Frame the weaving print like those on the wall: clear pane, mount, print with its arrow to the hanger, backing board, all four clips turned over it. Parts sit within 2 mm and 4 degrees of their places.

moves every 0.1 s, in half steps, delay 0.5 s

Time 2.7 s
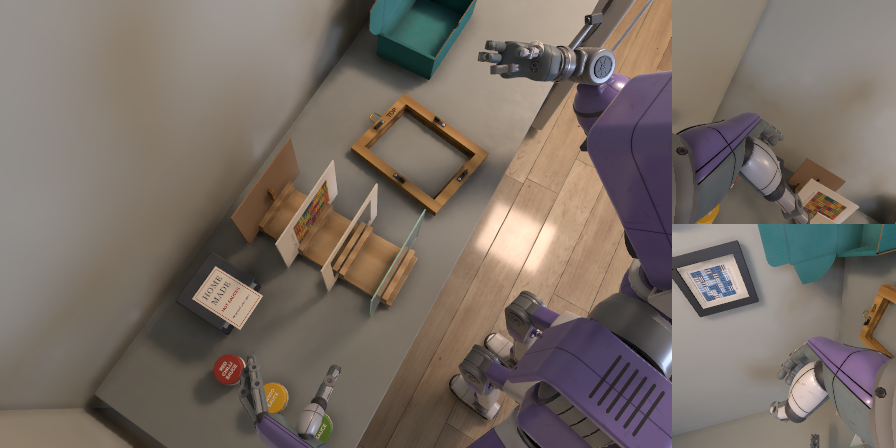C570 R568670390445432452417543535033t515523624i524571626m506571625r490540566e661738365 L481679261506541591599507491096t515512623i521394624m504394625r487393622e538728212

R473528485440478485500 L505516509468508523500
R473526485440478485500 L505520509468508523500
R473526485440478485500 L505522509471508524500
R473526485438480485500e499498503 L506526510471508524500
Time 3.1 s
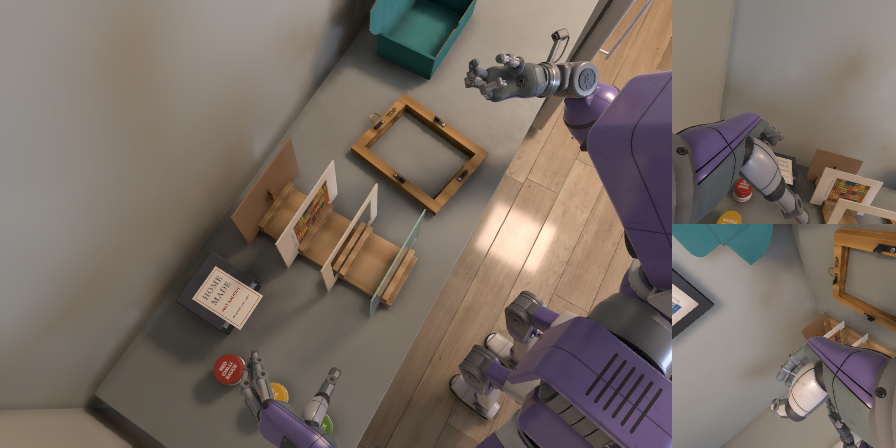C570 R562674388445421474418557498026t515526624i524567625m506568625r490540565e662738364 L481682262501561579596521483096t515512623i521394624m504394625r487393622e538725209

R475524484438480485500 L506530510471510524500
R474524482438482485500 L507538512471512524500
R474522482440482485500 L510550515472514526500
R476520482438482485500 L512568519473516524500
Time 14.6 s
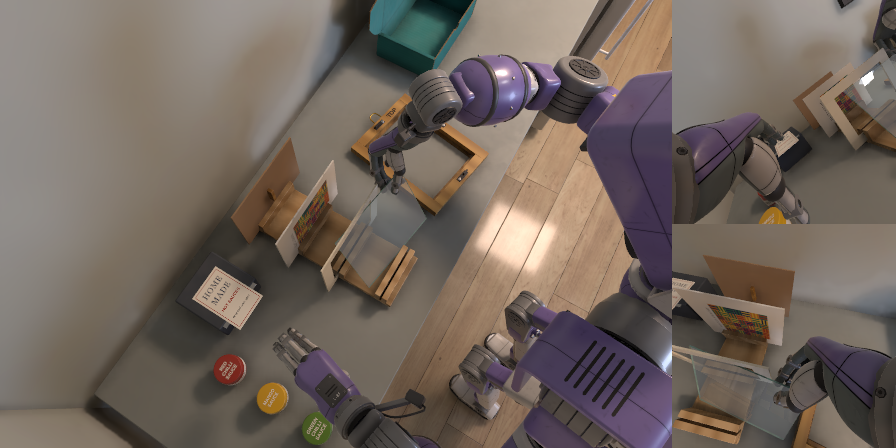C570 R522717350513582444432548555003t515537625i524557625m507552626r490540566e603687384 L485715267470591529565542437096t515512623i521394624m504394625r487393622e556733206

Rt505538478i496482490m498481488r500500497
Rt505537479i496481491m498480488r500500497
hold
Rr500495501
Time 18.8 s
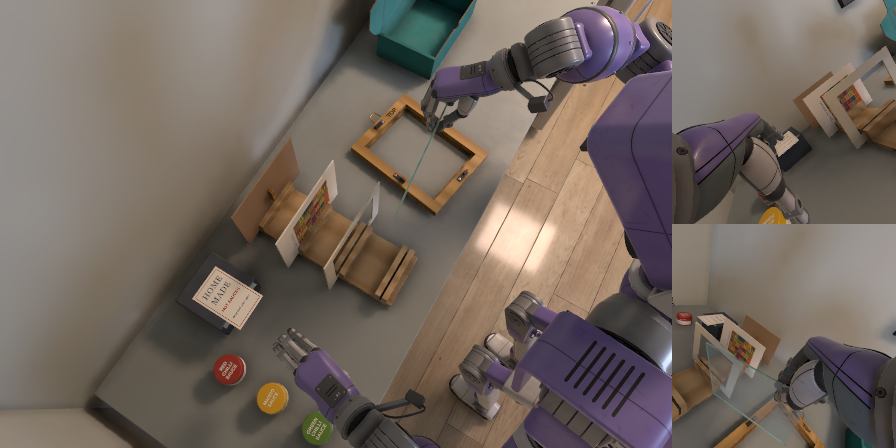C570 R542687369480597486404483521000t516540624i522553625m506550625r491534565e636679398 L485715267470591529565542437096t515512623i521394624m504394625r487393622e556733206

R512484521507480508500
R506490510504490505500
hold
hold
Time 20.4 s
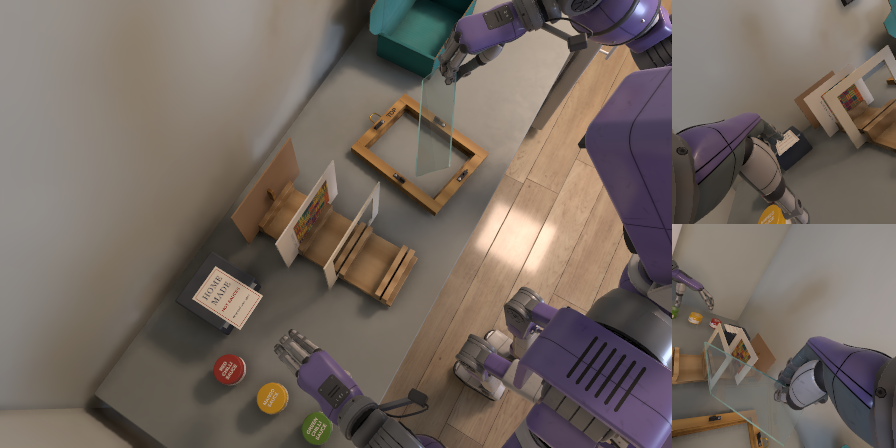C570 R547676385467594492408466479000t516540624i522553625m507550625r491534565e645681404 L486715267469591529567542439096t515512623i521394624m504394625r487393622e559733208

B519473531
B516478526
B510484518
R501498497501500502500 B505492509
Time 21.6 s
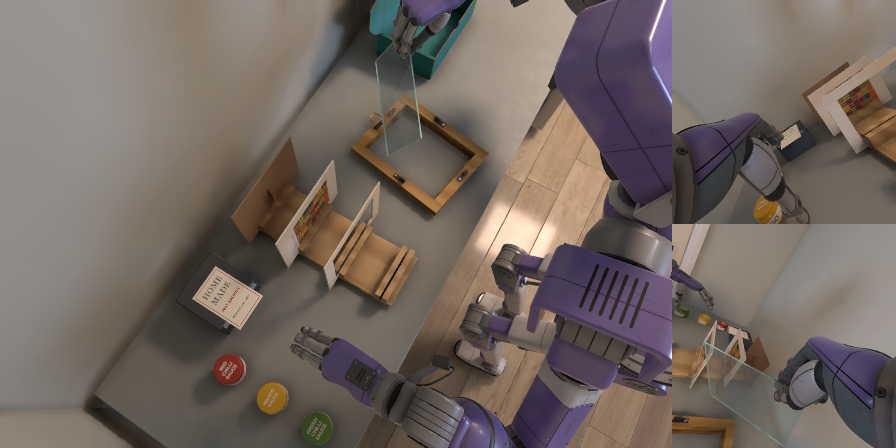C570 R528677398469594485415465460000t516540624i522553625m507550625r491534565e621681436 L493715270464591521578542454096t515512623i521394624m504394625r487393622e577733227

R533524507493486505500
R549546509487480505500
R557560508483476507500
R550568508481474505500
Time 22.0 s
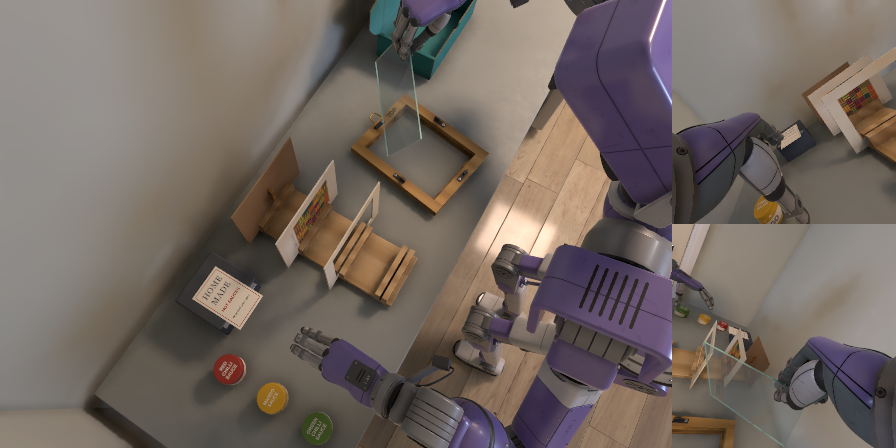C570 R528677398469594485415465460000t516540624i522553625m507550625r491534565e621681436 L493715270464591521578542454096t515512623i521394624m504394625r487393622e577733227

R540564508477474507500
R526556505476474505500
R517550506476474505500
R510544505476474505500
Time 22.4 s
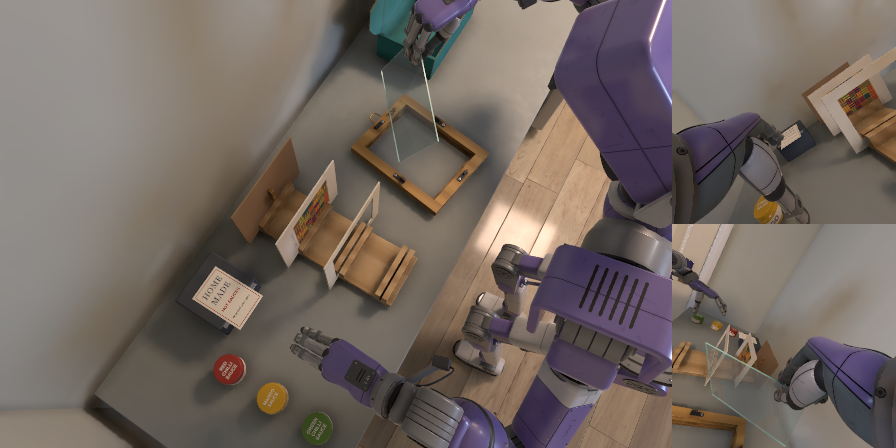C570 R535683399468592476420460454000t516540624i522553625m507550625r491534565e628685437 L493715270464591521578542454096t515512623i521394624m504394625r487393622e577733227

R506542504476476505500
R503538503482480505500e485530489
R501532502486486503500
R500518500
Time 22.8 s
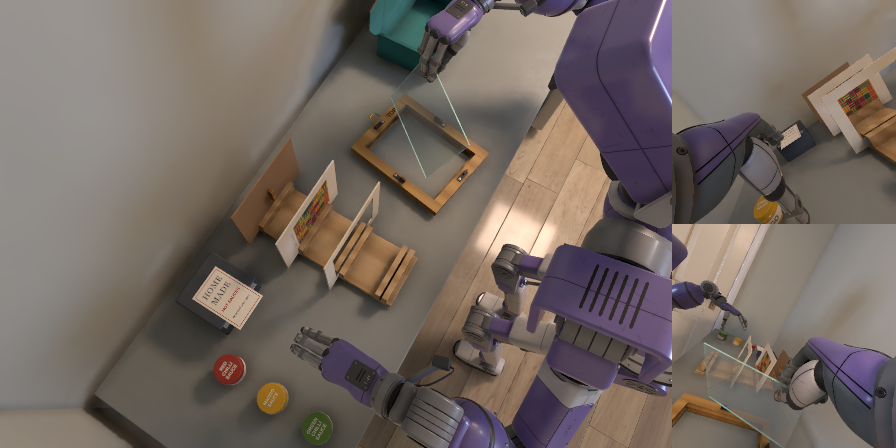C570 R543695399470585457432449447000t516540624i522553625m507550625r491534565e639695436 L493715270464591522578542454096t515512623i521394624m504394625r487393622e577733227

R500508500
hold
R500500500500498500500
hold
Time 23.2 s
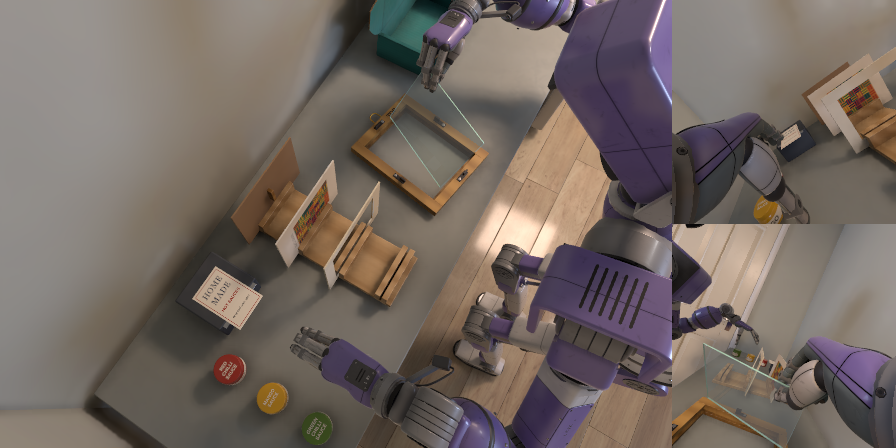C570 R544703400475577441442439446000t516540624i522553625m507550625r491534565e637703433 L493715270464591521578542454096t515512623i521394624m504394625r487393622e577733227

R500500500500500500500
R501502502
R502514506494506507500
R503528507487508511500
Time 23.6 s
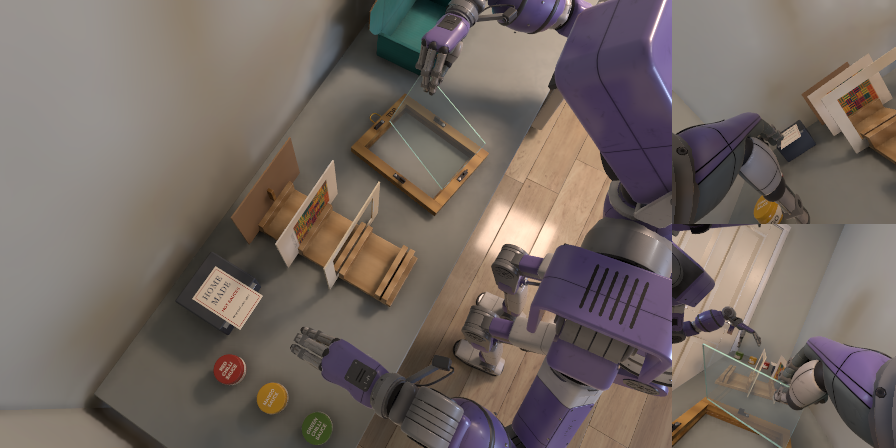C570 R544705400476575439443438446000t516540624i522553625m507550625r491534565e636705433 L493715270464591521578542454096t515512623i521394624m504394625r487393622e577733227

R502534506490506508500
R501532502
R497530499498498501500
R492528497500494500500
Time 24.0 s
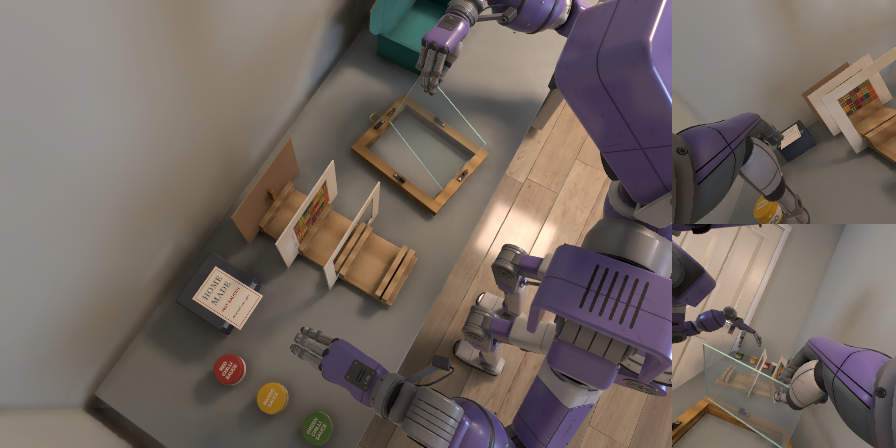C570 R544705400475575439444437446000t516540624i522553625m507550625r491534565e636705433 L493715270464591521578542454096t515512623i521394624m504394625r487393622e577733227

R474520493500484500500
R457506489500474500500
R448500482500468500500
R448498477500468500500
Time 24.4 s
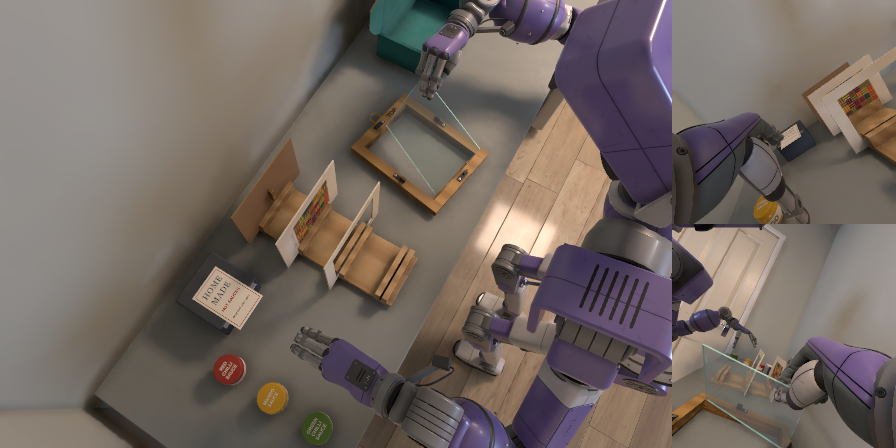C570 R544712401469570436445432452000t516540624i522553625m507550625r491534565e640709431 L493715270464591521578542454096t515512623i521394624m504394625r487393622e577733227

R455500479500474500500
R465502481500480500500
R481504490
R494506496
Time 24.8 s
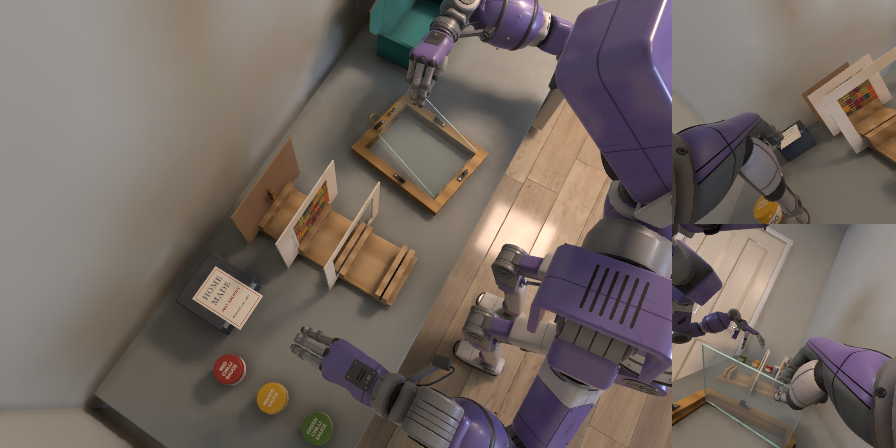C570 R538715399478570432452432445000t516540624i522553625m507550625r491534565e630712429 L493715270464591521578542454096t515512623i521394624m504394625r487393622e577733227

R500504500
hold
hold
Rt502520492i499490496m499490495
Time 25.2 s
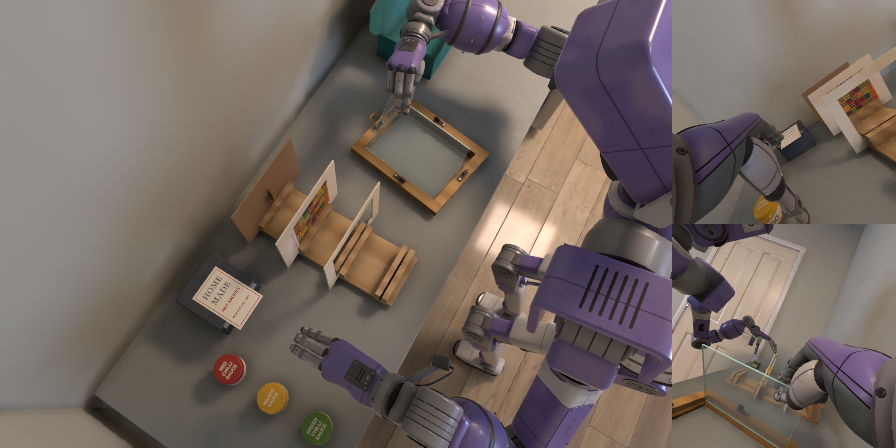C570 R530716395490570429463431437000t516540624i522553625m507550625r491534565e611710424 L493715270464591521578542454096t515512623i521394624m504394625r487393622e577733227

Rt500499500i500499500m500499500
R503498501502500499500i500501500m500501500e505492509
R506498504506504498500t499499500i499502500m499502500e515492511
R513498510513508499500t500500499i499502499m500502499e531490518
R519500516521514498500t500499500i500503500m500502500e545490521
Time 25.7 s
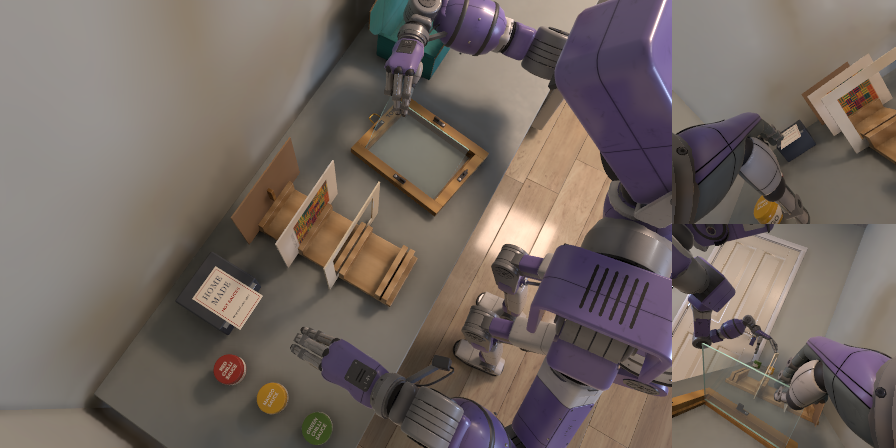C570 R530716394490570429463432437000t516540624i522554625m507550625r491534565e609710424 L493715270464591521578542454096t515512623i521394624m504394625r487393622e577733227

R524510518526518496500t499492500i501508500m500510500r500503501e556490523
R524522518529520497500t499485499i501513500m500515500r499504501e560490522
R522538519531522497500t499483499i501513500m499516500r499505501
R522546519531522497500t500486499i501509500
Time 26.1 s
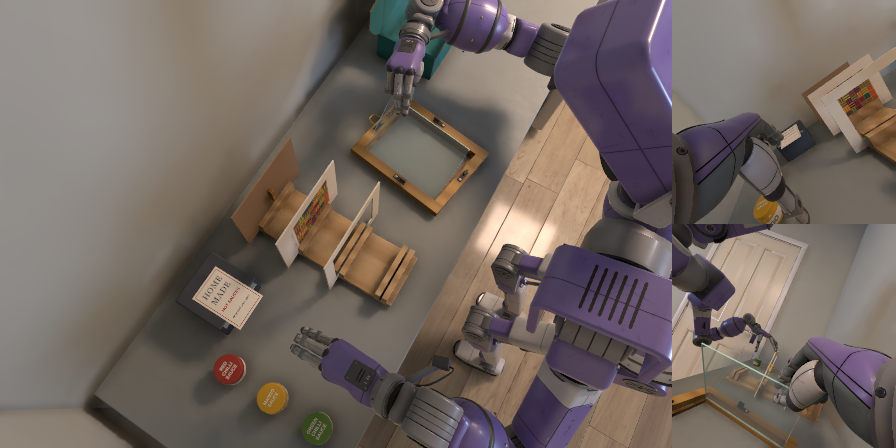C570 R531716395489572432461434436002t516537625i522555626m507552626r491534565e611709425 L493715270464591521578542454096t515512623i521394624m504394625r487393622e576734227

R520556518529520497500t500491499i501504500
R517558515527518498500r500501500
R511552511523516498500t500499500
R507540508518512497500t500502500
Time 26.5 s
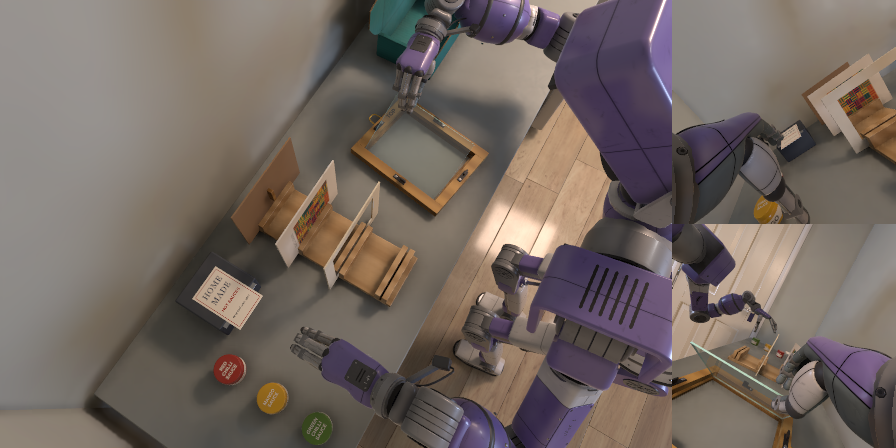C570 R535720399483584448451447430023t515526624i522566625m507564625r490537566e621707429 L493715270464591521578542454096t515512623i521394624m504394625r487393622e577733227

R507528508510508498500t500506501
R508516510t500506501
R511508511t500505501
R511504513
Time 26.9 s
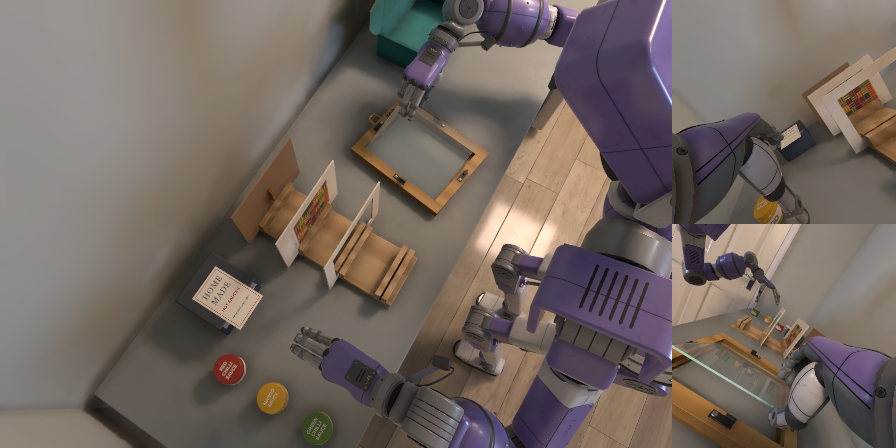C570 R539731404479593469440463429042t515515623i523572625m506572625r490539566e632707432 L493715270464591521578542454096t515512623i521394624m504394625r487393622e577734227

R511506511
R507508506
R503506503
hold
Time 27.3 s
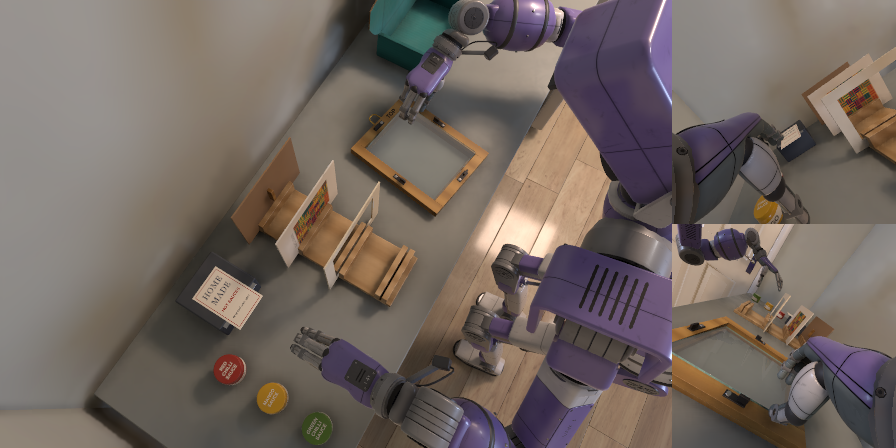C570 R540736406479595476437468430037t515520624i523572625m506572625r490540566e636707432 L493715270464591521578542454096t515512623i521394624m504394625r487393622e577733227

hold
hold
R498502501
R497500499t500498500
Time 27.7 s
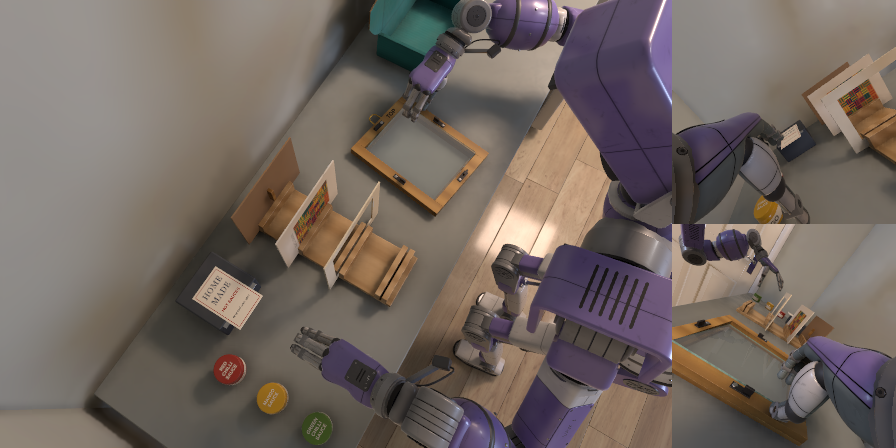C570 R542737408478595476437468430034t515522624i523572625m506572625r490540566e638707432 L493715270464591521578542454096t515512623i521394624m504394625r487393622e577733227

R493500494
R489502489t499498500
R487502488
R489502487
R492492490e494492502
R496480495
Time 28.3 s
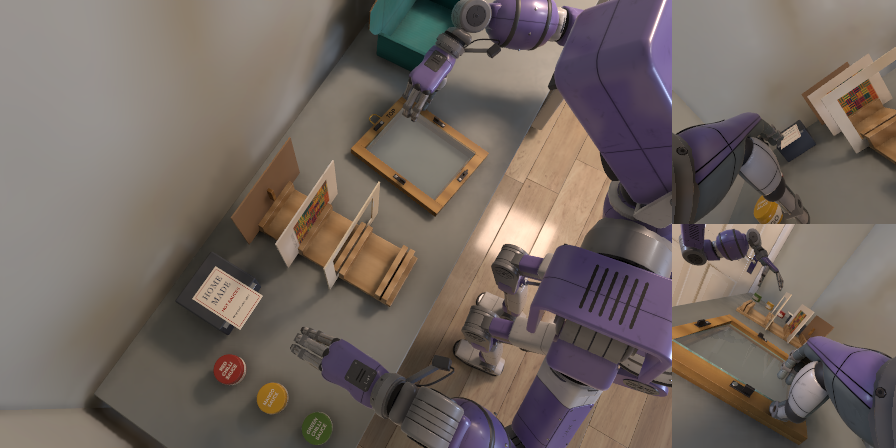C570 R542737408479595476437468430034t515522624i523572625m506572625r490540566e638707432 L493715270464591521578542454096t515512623i521394624m504394625r487393622e577733227

R501466504
R506462504t500501500
R504472505
R501490502
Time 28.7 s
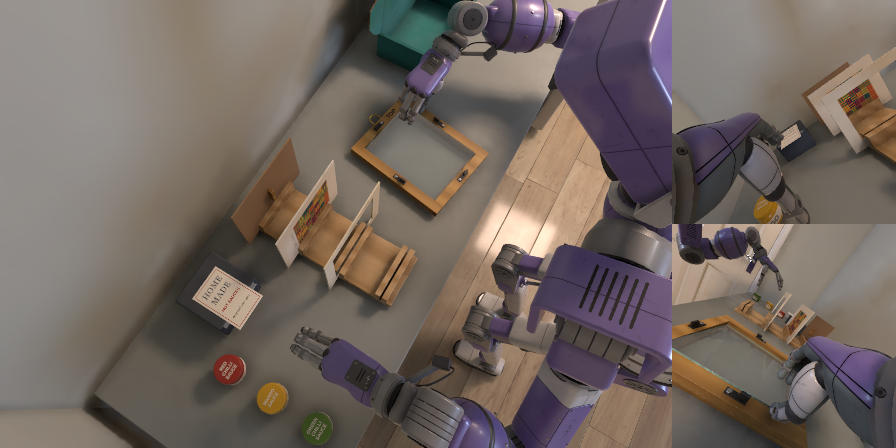C570 R540737405479595476437468430035t515521624i523572625m506572625r490540566e636707432 L493715270464591521578542454096t515512623i521394624m504394625r487393622e577733227

hold
hold
R525502482
R549504461500498500500
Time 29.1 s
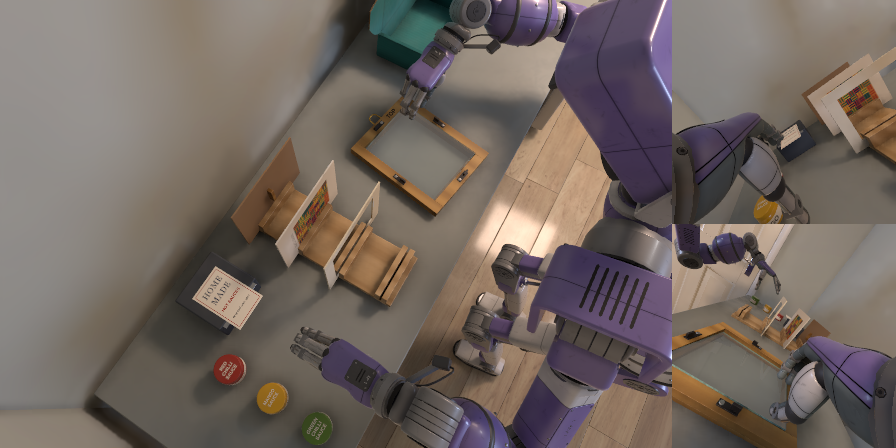C570 R540731405479595476437468430035t515521624i523572625m506572625r490540566e636704433 L493715270464591521578542454096t515512623i521394624m504394625r487393622e577733227

R571506446
R578508442
R576514442
R563518452498498501500
R540528470e536482499
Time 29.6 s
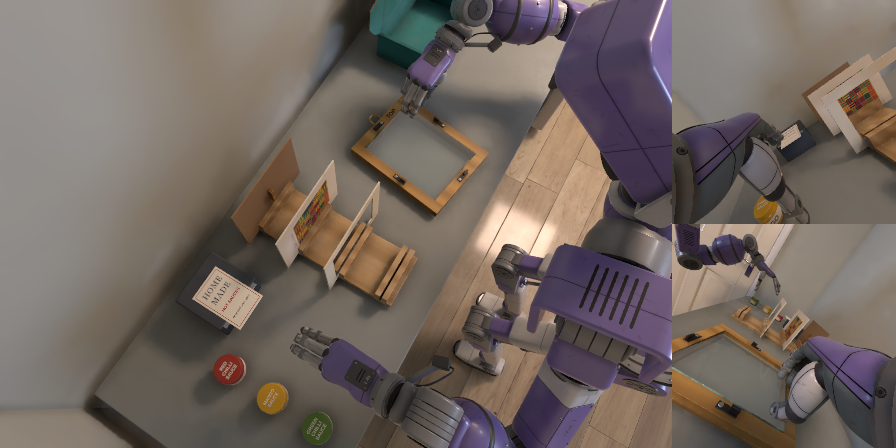C570 R542731405479595476437468430035t515522624i523572625m506572625r490540566e637704433 L493715270464591521578542454096t515512623i521394624m504394625r487393622e577733227

R516534485
R499524492
R492510490
R489504487
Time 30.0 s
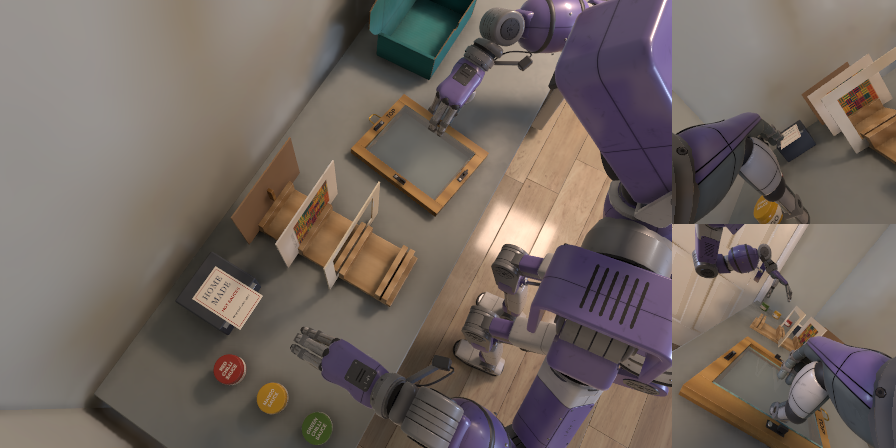C570 R557732393479595476437468429035t515522624i523572625m506572625r490540566e653700433 L493715270464591521578542454096t515512623i521394624m504394625r487393622e577733227

R486504486
R489494489
R496482495t500499501
R501466502
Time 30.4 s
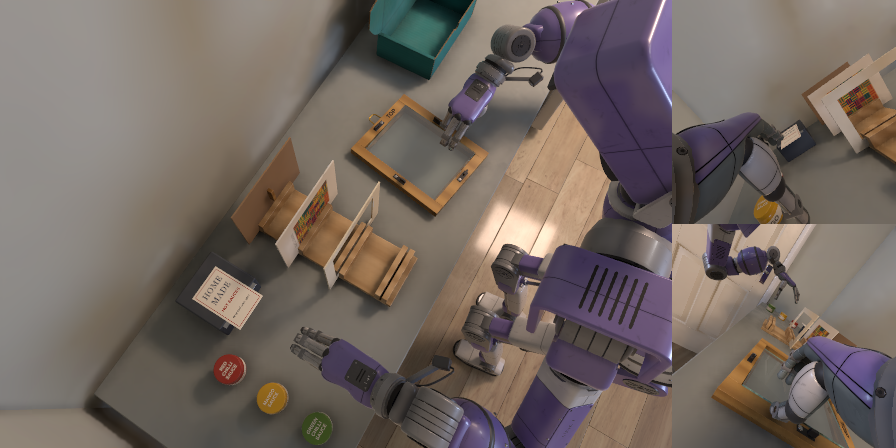C570 R562737389478594475438467429034t515523624i523572625m506572625r490540566e657698433 L493715270464591521578542454096t515512623i521394624m504394625r487393622e576734227

R505462507
R504474505
R501490502t500500499
R500498500
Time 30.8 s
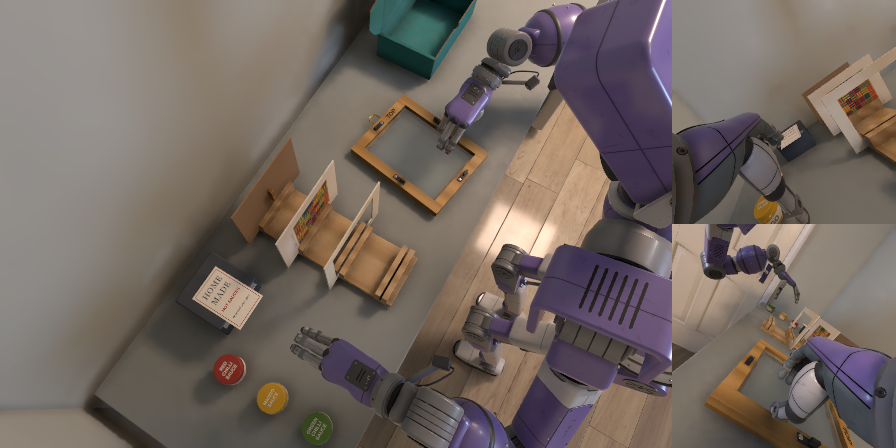C570 R560737387479595475438467429034t515523624i523572625m506572625r490540566e655700433 L493715270464591521578542454096t515512623i521394624m504394625r487393622e576734227

hold
R500496500t500502500i500498500m500498500
R492478501500502500500t501508499i500497500m500496499
R479458502500508500500t500501500i500499500m500498500
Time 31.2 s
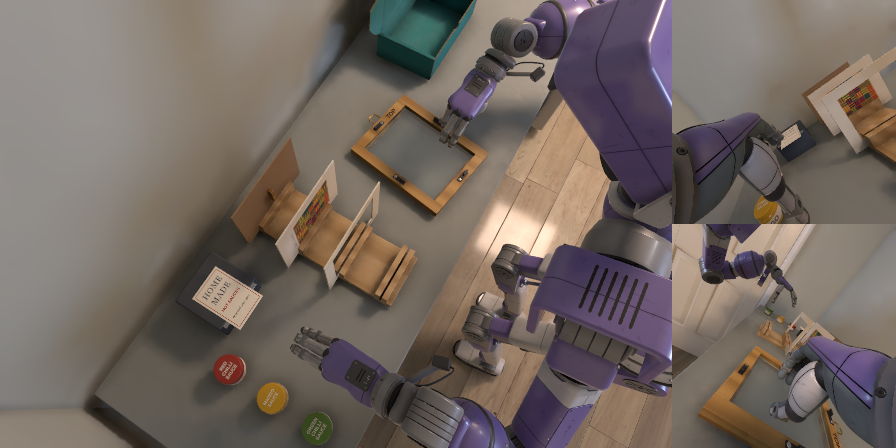C570 R560731387478594475438467429035t515522625i523572625m506572625r490540566e655698434 L493715270464591521578542454096t515512623i521394624m504394625r487393622e576734227

R456440502497516499500t500507499i500496500m500496499
R432434503496522495500t500498500i501500500m500501500
R417432502493528494500
R412432500493530494500t500496501
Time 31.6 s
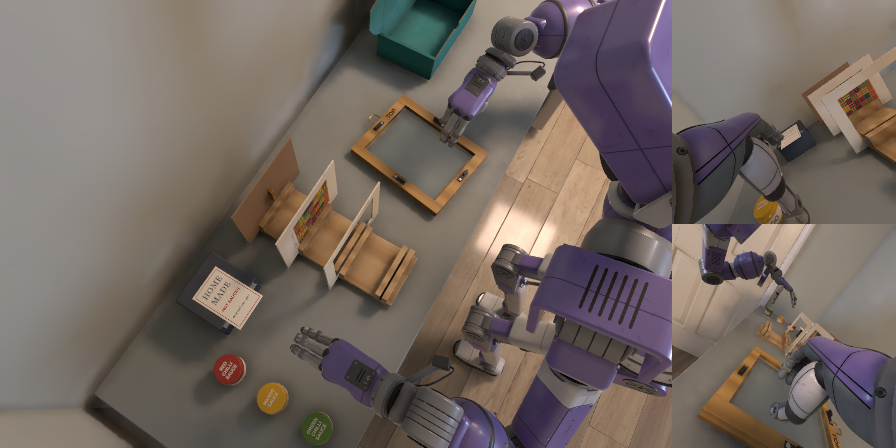C570 R560730387479594475438467429034t515522624i523571625m506571625r490540566e655698434 L493715270464591521578542454096t515512623i521394624m504394625r487393622e576734227

R410434494493532492500i500501500
R411436487491534488500e400478496
R413442480490536487500
R418448472492536486500
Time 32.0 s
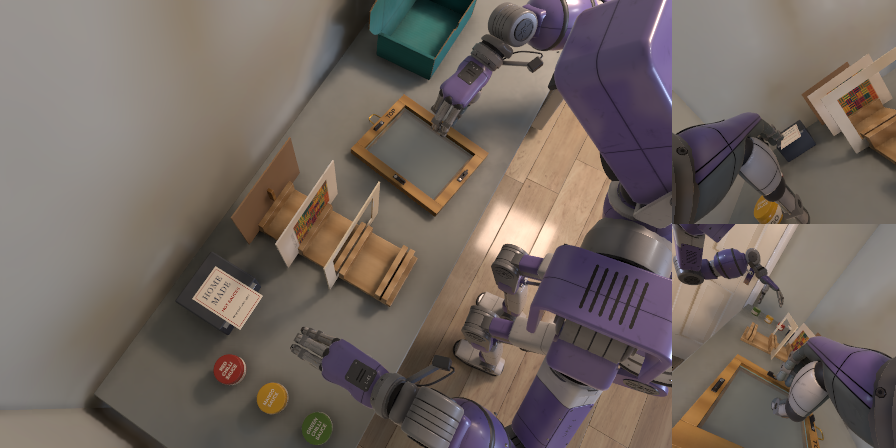C570 R552720388478594476431467436025t515528623i524568625m506568625r490540566e647698435 L493715270464591521578542454096t515512623i521394624m504394625r487393622e576734227

R424456459492536484500
R430460448490536485500
R441468437490536485500
R449476430492534486500
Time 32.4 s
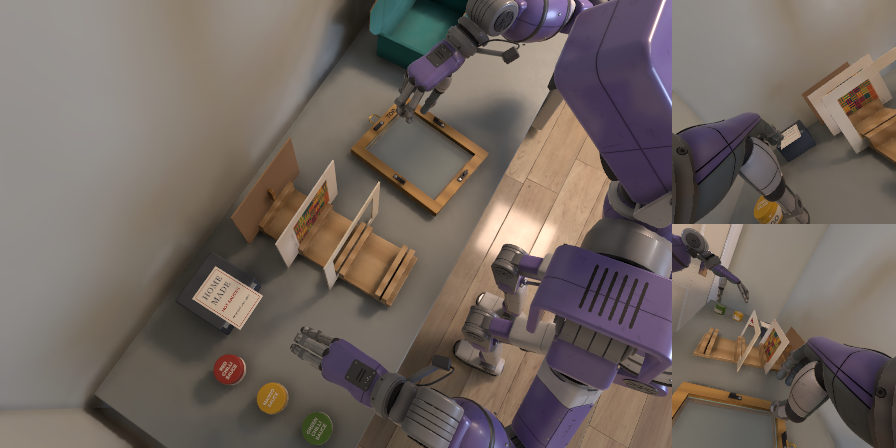C570 R534706386479595475416469455031t515524624i524570625m506570625r490540566e627697435 L493715270464591521578542454096t515512623i521394624m504394625r487393622e576733227

R456480420492536486500
R464486418492536486500
R471490408493536488500e427466445
R475494407494536490500
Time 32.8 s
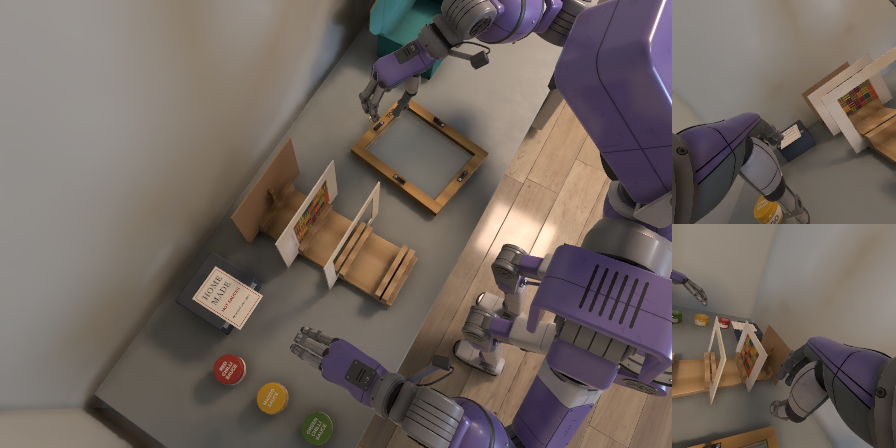C570 R518696379483595474405478479031t515524624i524570625m506570625r490540566e607690430 L493715270464591521578542454096t515512623i521394624m504394625r487393622e577733227

R479496401493538492500
R484498397493538494500
R487500394494538496500
R488504397495536498500e445476408
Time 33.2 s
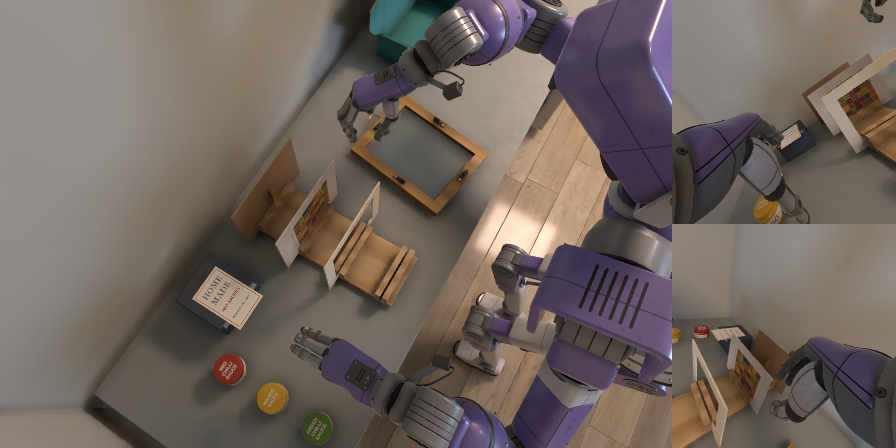C570 R509692363487595472401488505031t515524624i524570625m506570625r490540566e589684420 L493715270464591521578542454096t515512623i521394624m504394625r487393622e577733227

R493516415496530500500e461474427
R496522441496520500500e481478456
R498516473498510501500e492488479
R499506492498504501500
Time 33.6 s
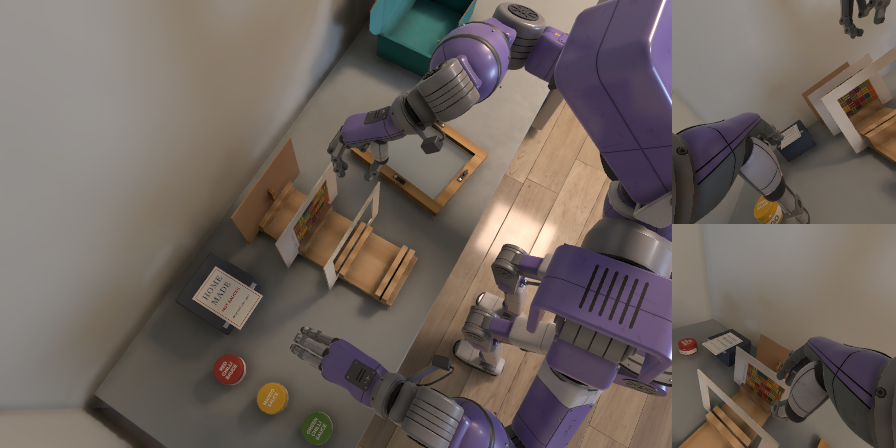C570 R504691343486595472405495531031t515524624i524570625m506570625r490540566e575678405 L493715270464591521578542454096t515512623i521394624m504394625r487393622e577733227

hold
hold
R499522498t500503500i500498500m500498500e501498504
R498544494t500505500i500495500m500496500e503496507
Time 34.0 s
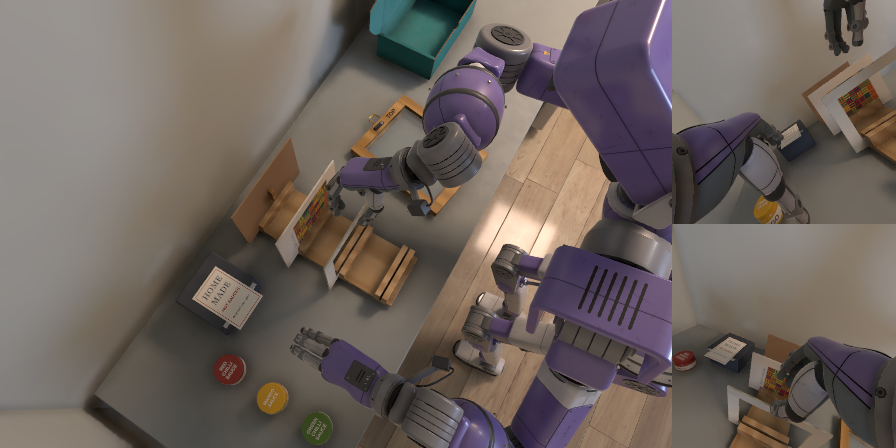C570 R502694325481594472413497550031t515524624i524570625m506570625r490540566e566674390 L493715270464591521578542454096t515512623i521394624m504394625r487393622e576733227

R498556494t500505500m500496500e503494507
R499552496t500505500i500495500m500496500e501496504
R497546497500502500500t500504500i500495500m500496500e501492502
R497538497t500504500i500495500m500496500e500488500
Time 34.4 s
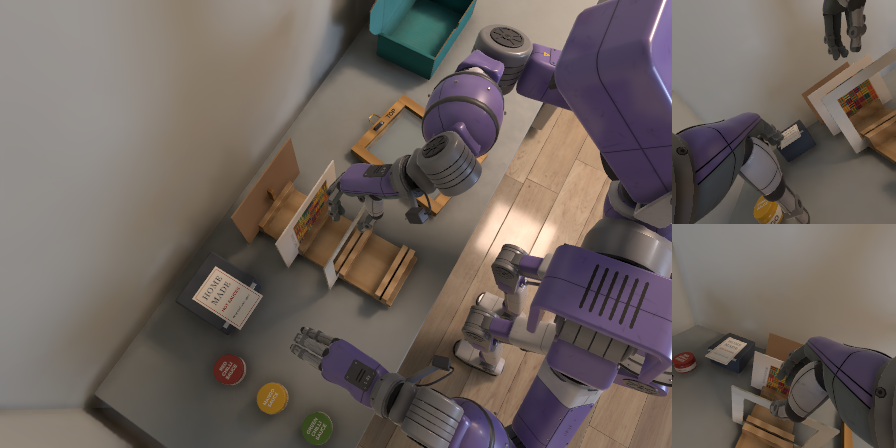C570 R502694324480594472414498552031t515524624i524570625m506570625r490540566e566673390 L493715270464591521578542454096t515512623i521394624m504394625r487393622e577733227

R499522498t500504500i500495500m500496500e500490500
Rt500504500i500495500m500496500e500496500
Rt500504500i500495500m500496500
Rt500505500i500495500m500496500
